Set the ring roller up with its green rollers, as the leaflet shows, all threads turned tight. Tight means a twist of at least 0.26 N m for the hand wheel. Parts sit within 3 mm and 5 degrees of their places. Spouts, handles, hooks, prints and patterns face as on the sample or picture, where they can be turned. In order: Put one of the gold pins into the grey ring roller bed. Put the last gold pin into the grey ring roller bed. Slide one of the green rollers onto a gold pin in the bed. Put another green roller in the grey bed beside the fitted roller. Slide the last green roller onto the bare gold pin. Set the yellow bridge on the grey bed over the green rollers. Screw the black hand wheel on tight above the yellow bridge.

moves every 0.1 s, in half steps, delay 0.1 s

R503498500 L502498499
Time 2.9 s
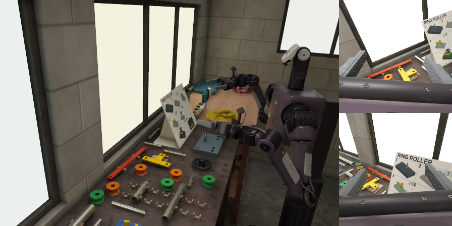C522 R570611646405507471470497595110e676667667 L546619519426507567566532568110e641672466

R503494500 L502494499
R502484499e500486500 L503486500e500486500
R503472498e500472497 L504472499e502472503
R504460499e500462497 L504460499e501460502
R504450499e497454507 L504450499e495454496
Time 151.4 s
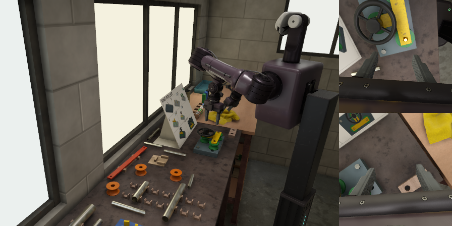C522 R603664671470588536577501564076e699600649 L570658610500600499576500435063e539555551

hold
hold
hold
hold
hold
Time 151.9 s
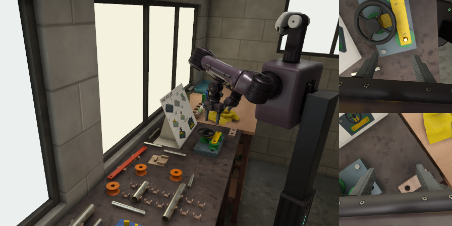C522 R603664671470588536577501564076e699600649 L570658610500600499576500435063e539555551

done
